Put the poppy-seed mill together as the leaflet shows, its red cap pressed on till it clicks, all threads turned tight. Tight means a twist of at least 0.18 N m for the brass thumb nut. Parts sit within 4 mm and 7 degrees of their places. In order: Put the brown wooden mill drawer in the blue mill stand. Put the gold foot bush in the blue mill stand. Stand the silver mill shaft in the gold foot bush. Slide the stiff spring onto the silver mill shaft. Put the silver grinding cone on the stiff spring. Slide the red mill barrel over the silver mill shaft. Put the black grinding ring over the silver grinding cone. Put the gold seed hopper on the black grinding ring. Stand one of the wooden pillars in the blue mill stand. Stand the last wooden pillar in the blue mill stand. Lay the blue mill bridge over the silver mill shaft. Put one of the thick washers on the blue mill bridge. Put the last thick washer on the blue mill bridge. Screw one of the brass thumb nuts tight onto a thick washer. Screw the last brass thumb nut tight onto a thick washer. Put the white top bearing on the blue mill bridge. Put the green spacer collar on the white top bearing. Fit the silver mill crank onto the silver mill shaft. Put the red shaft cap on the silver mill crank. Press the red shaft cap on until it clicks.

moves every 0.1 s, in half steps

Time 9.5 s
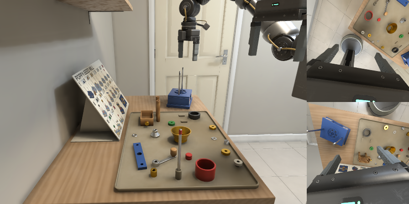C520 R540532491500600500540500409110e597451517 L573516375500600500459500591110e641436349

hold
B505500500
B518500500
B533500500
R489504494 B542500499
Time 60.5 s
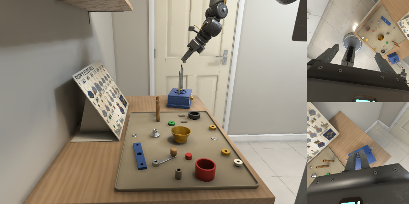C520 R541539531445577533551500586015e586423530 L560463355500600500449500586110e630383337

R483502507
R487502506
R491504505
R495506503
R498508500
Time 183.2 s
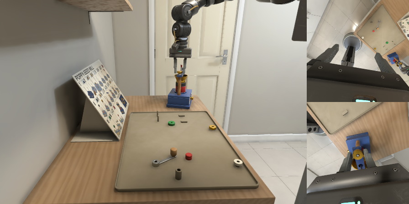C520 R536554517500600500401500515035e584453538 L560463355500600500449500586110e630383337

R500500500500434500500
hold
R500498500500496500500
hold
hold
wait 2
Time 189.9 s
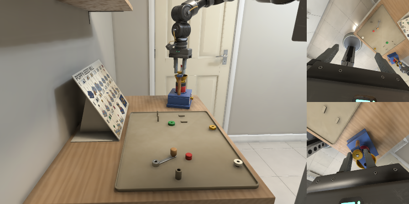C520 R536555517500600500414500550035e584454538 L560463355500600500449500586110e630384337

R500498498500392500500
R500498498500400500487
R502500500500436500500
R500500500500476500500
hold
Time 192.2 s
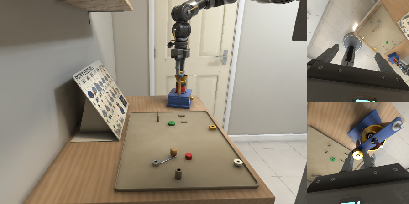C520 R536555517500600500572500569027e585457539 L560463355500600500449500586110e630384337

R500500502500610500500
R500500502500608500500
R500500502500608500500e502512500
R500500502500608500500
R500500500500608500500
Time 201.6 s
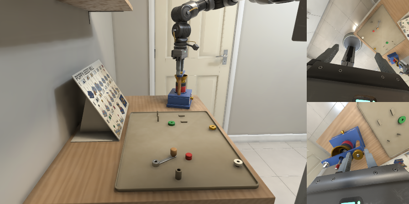C520 R536555517500600500458500409038e586460539 L560463355500600500449500586110e630383337

R500496498
R500478498500496500500
R500460498500486500500
R503456492500466500500e504474499
R506464485500448500500e500458498
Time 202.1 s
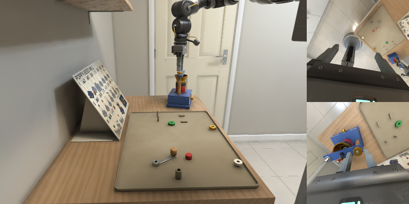C520 R536549516500600500469500405038e587458539 L560463355500600500449500586110e630384337

R510478475500440500500e495456495
R511488465500438500500e491476495
R514500460500438500500e490492497
R515506456500438500500
R519514454500436500500
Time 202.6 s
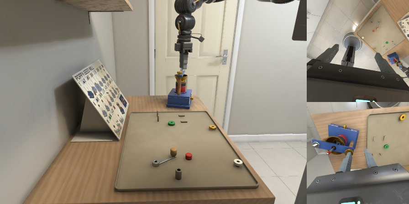C520 R539547507500600500524500403038e585452538 L560463355500600500449500586110e630383337

R520518450500436500500
R520522446500438500500
R523526445498438500503
R523528443498438500500
R523528443500438500500
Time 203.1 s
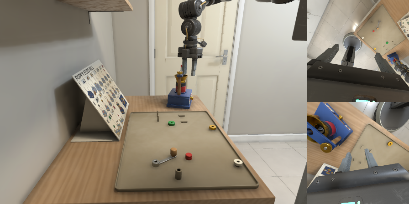C520 R545553494500600499574500432041e578455536 L560463355500600500449500586110e630383337

R521530444500438500500
R521532444498438500500
R523534445498438500500
R525534445500436500500
R522534447500436502500
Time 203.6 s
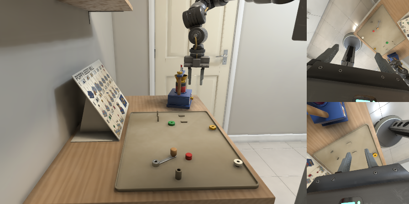C520 R550561479500600499599500483041e567463530 L560463355500600500449500586110e630383337

R522536447500438500503
R522538447500438500500
R523540445500438500500
R522540447500438500500
R522540449500438500500
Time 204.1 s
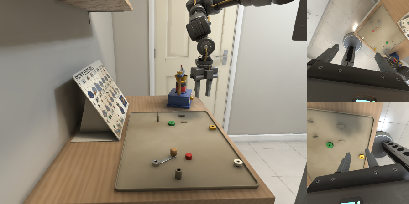C520 R556572465501600499592500540044e555476520 L560463355500600500449500586110e630383337

R520540448500438500500e459552449
R520540450500438500500e461548448
R519538454500438502500
R519536456500438502500
R518534460500438500500
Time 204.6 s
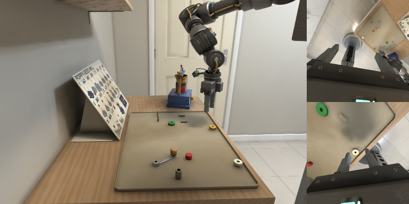C520 R561582452500600500555500583044e546489507 L560463355500600500449500586110e630383337

R515532466500438500500
R512528472500438500500
R510524477500440502500
R506516487500454500500
R503510492500466500500
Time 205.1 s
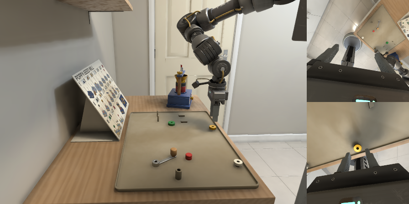C520 R564589446500600500506500600044e544497499 L560463355500600500449500586110e630383337

R500504498
R500502500500494500500
hold
hold
R500518500
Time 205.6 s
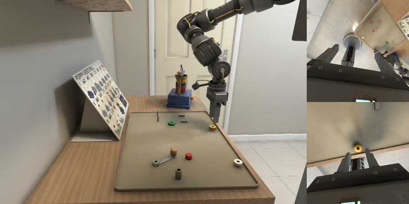C520 R564590445500600500498500600044e544498499 L560463355500600500449500586110e630383337

R500536502
R502544502e508516501
R500542500498500502500e509516497
R500530500
R500518500
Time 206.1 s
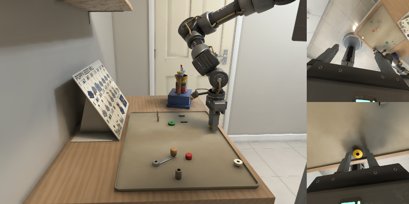C520 R564600446500600500498500600044e546502499 L560463355500600500449500586110e630383337

hold
R502502498
hold
R500500498500500500473
hold
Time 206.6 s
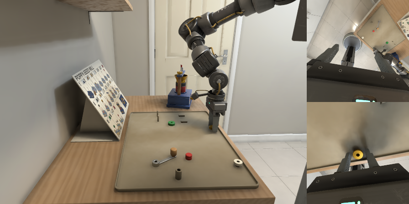C520 R564601445500600499498501600043e546502499 L560463355500600500449500586110e630383337

R500498500
hold
hold
R500500500
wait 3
R501480508500498500500
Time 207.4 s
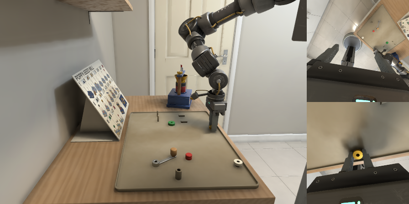C520 R564600446500600499498501600027e546502499 L560463355500600500449500586110e630383337

R499460520502494500500
R493448543502492500500
R490444567500490500500
R487440583500490500500
R486440589500490500500
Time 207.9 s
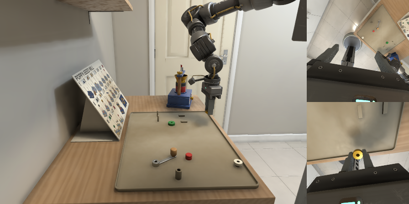C520 R562586461500600500490500599027e551488512 L560463355500600500449500586110e630383337

R486442591500492500500
R486444589500492500500
R486444589500492500500
R486444589500494500500
R488444593500494500500
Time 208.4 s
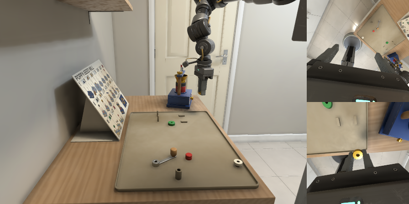C520 R558571485500600500483500599027e567465530 L560463355500600500449500586110e630383337

R486444593500492500500
R486446593500492500500e576432530
R486448591500492500500e573442523
R484448593500492500500e568448517
R484450595500490500500
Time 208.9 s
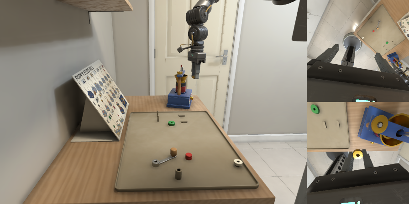C520 R554557509500600499475501597027e587446538 L560463355500600500449500586110e630383337

R484452595500490500500
R482454594502488500500
R481458598502486500500
R479462598500482500500e518478499
R480474592500480500500e506492499
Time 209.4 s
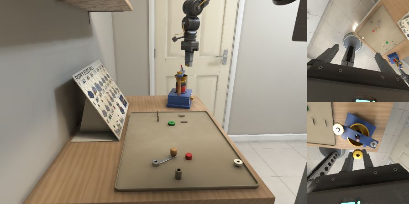C520 R549546535500600499463501593027e596437538 L560463355500600500449500586110e630384337

R481486584502480500500
R487504561502482500500
R491514535502486500500
R496512514502492500500
hold
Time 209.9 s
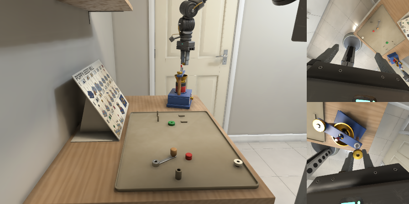C520 R546548546500600500452500587027e594438538 L560463355500600500449500586110e630384337

R502500498
hold
hold
hold
R494500497
R491502495
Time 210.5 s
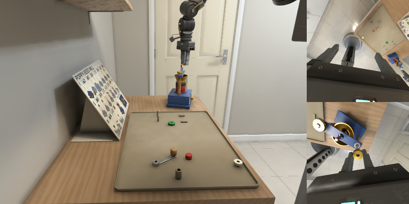C520 R546548546500600500452500588027e594438538 L560463355500600500449500586110e630384337

R489502492
R489502492
R491502495
R494504497
R498506498
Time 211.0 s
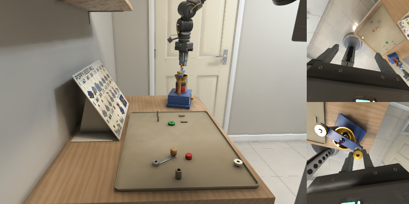C520 R544549545500600500452500587027e592439538 L560463355500600500449500586110e630384337

R500510500
R500510500
R500512500
R500510498
R500510498
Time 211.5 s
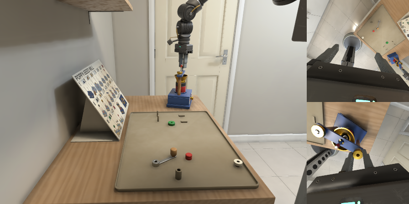C520 R543552545500600500452500588027e590441538 L560463355500600500449500586110e630384337

R500508500
R500508500
hold
hold
hold
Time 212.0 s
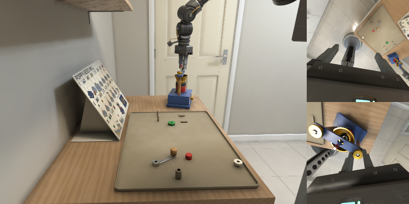C520 R544553545500600500452500588027e590442538 L560463355500600500449500586110e630384337

R500500500500542500500
R500500500500588500500e513516508
R500500500500606500500
R500500500500608500500
R500500500500608500500
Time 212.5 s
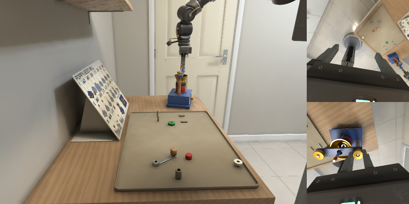C520 R544553545500600500518500598027e592445539 L560463355500600500449500586110e630383337

R500500500500610500500e511516506
R500500500500608500500
R500500500500608500500
R500500500500608500500e509520505
R500500500500608500500
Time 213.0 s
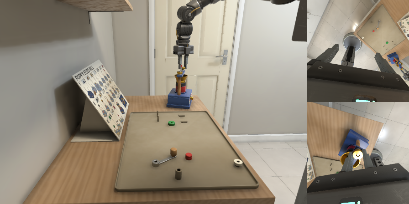C520 R544553545500600500592500539027e594449540 L560463355500600500449500586110e630384337

R500500500500610500500
R500500500500610500500e511520506
R500500500500610500500
R500500500500610500500
R502500500500608500500
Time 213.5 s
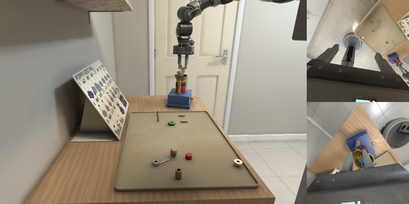C520 R544553545500600500583500444027e597454542 L560463355500600500449500586110e630383337

R502500500500608500500e510518503
R502500500500610500500
R502500500500610500500
R502500500500608500500e508518503
R502500500500608500500
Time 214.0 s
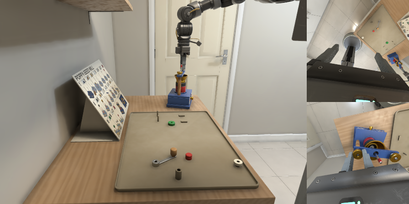C520 R544553545500600500499500400027e599458542 L560463355500600500449500586110e630383337

R502500498498610500500e502502500
R500500498500610500500
R500500498500608500500
R500500498498602500500
R502500498498566500500
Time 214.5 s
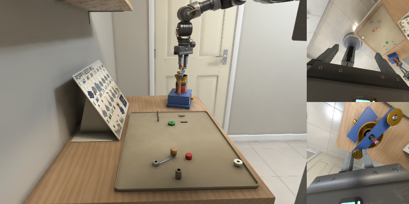C520 R544554545500600500417500445027e599460543 L560463355500600500449500586110e630383337

R502500498500526500500
hold
hold
R502500498500498500510
R502500498500490500508
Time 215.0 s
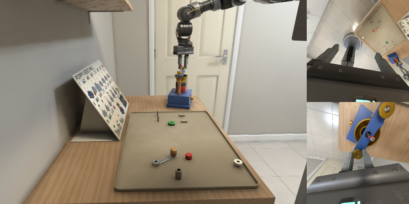C520 R544554545500600500411500455029e599460543 L560463355500600500449500586110e630383337

R500500500500454500500e498500500
R500498500500418500500
R498500500500398500500
R498500500500392500500
R500500500500392500500e492484497
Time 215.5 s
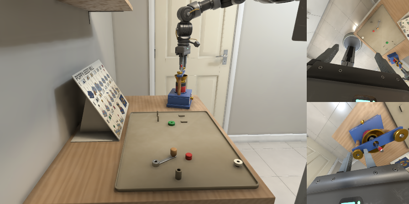C520 R543554545500600500461500408035e598457542 L560463355500600500449500586110e630383337

R502498498500392500500
R500498498500392500500
R500498500500392500500e492482497
R500500500500390500500
R500500500500392500500
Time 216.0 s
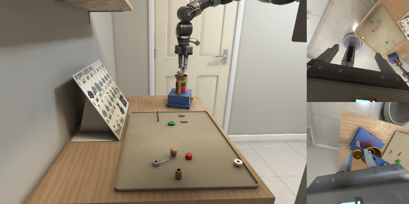C520 R543554545500600500555500416035e596453541 L560463355500600500449500586110e631384337

R500500500500394500500e492486497
R500500498500394500500
R500500498500392502500
R502498500500392500500e494486497
R502498500500390500500
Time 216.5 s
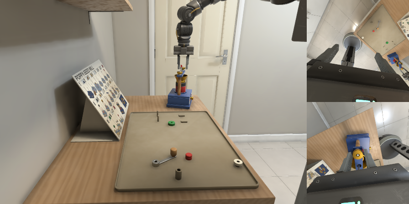C520 R544554545500600500600500498035e594449540 L560463355500600500449500586110e630384337

R500500500500390500500
R500500500500392500500
R498498500500392500500e493486495
R500500498500392500500
R502500498500392500500
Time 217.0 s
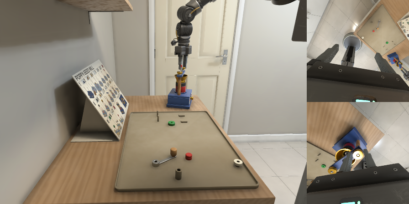C520 R543554545500600500556500583035e591445539 L560463355500600500449500586110e630384337

R502498500500392502500
R500498500500392502500e493486495
R500498500500392500500
R500500498500392500500
R500500500500390500500
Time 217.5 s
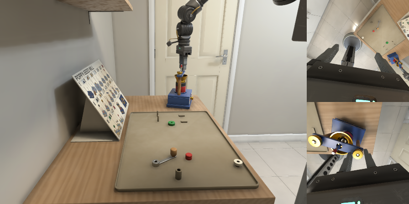C520 R544554545500600500463500593035e588440537 L560463355500600500449500586110e630384337

R500500500500392500500e491490495
R502500500500392500500
R500500498500400500487
R502498500500434500500
hold
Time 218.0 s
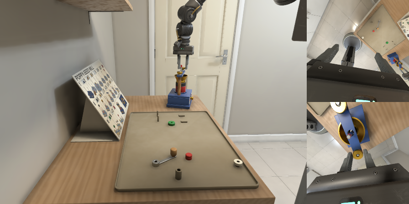C520 R544554545500600500405500532028e585437535 L560463355500600500449500586110e630383337

R500500500500496500500
hold
hold
hold
hold
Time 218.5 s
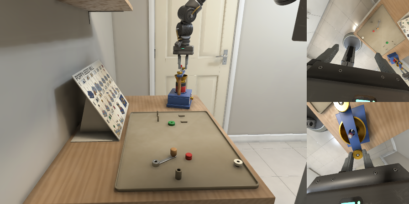C520 R544554545500600500405500531027e585437535 L560463355500600500449500586110e630383337

R500500500500544500490
R500500500500586500500
R500500500500606500500e517516511
R500500500500606500500
R500500500500606500500
